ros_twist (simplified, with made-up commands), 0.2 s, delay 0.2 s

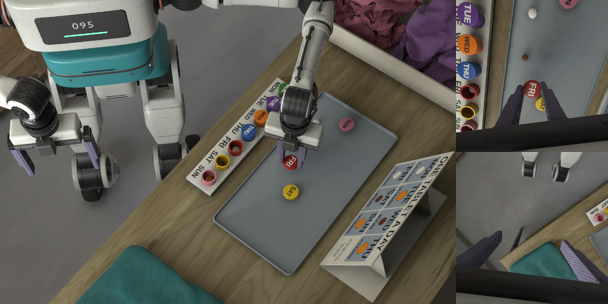R 465 -57 282, 0 0 -100, 0 100 0, 128. L 397 454 62, 1 0 -100, 43 90 1, 37. Base. Camera 1179 257 1562, -48 3 -88, 11 99 -3

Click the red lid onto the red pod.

right_twist: {linear: {x: 0.000, y: 0.000, z: 0.000}, angular: {x: 0.00, y: 0.00, z: 0.00}}
right_gripper: {position: 0.128}
left_twist: {linear: {x: -0.103, y: -0.197, z: 0.024}, angular: {x: 0.01, y: 0.00, z: -0.02}}
left_gripper: {position: 0.000}
cmd_vel: {linear: {x: 0.000, y: 0.000}, angular: {z: 0.00}}
